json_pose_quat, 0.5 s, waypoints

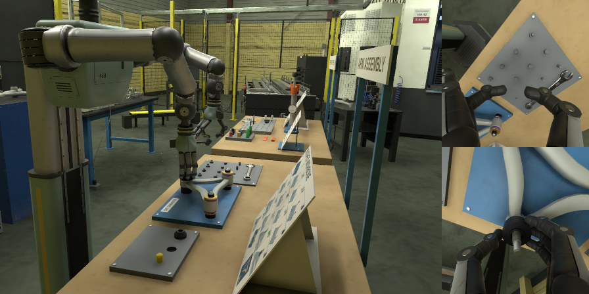R 375 90 82, 2 -1 -100, 56 -83 2, 44, tips 0 -29 144, 23 25 146, 0 32 147, -23 24 145. L 372 414 149, -1 0 -100, 72 70 -1, 27, tips 0 23 129, 23 -101 131, 0 -21 130, -23 -102 129. Base. Camera 856 -1073 499, -28 93 -24, 96 29 3
{"right": {"position": [0.375, 0.090, 0.082], "rotation": [0.008, 0.957, 0.291, 0.009], "gripper": 0.044, "thumb": [0.000, -0.029, 0.144], "index": [0.023, 0.025, 0.146], "middle": [0.000, 0.032, 0.147], "ring": [-0.023, 0.024, 0.145]}, "left": {"position": [0.372, 0.414, 0.149], "rotation": [0.006, -0.390, -0.921, 0.001], "gripper": 0.027, "thumb": [0.000, 0.023, 0.129], "index": [0.023, -0.101, 0.131], "middle": [0.000, -0.021, 0.130], "ring": [-0.023, -0.102, 0.129]}, "base": [0.000, 0.000, 0.000]}

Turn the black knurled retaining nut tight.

{"right": {"position": [0.377, 0.090, 0.082], "rotation": [0.002, 0.966, -0.259, 0.012], "gripper": 0.030, "thumb": [0.000, -0.026, 0.144], "index": [0.023, 0.026, 0.146], "middle": [0.000, 0.026, 0.146], "ring": [-0.023, 0.026, 0.146]}, "left": {"index": [0.023, -0.103, 0.129], "ring": [-0.023, -0.102, 0.130]}}
